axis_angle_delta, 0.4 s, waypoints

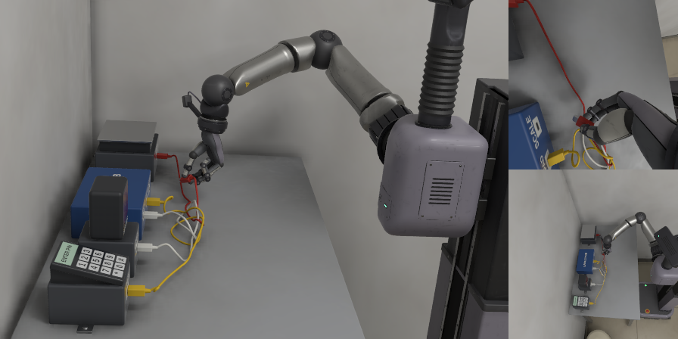R 508 -203 76, 64 30 -71, -65 -27 -71, 5, tips 13 28 104, 20 47 105, 5 46 105, -8 36 47. Base. Camera 495 1254 649, -8 -93 -35, -100 6 6

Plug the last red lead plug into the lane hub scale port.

position: 1.2 -0.4 -0.3; rotation: 0.47 -0.60 0.65 20.7; gripper: 0.0; thumb: 0.1 1.2 -0.4; index: -0.1 -0.5 -0.2; middle: 0.0 -0.7 -0.3; ring: 0.0 -0.1 0.1
base: 0.0 0.0 0.0
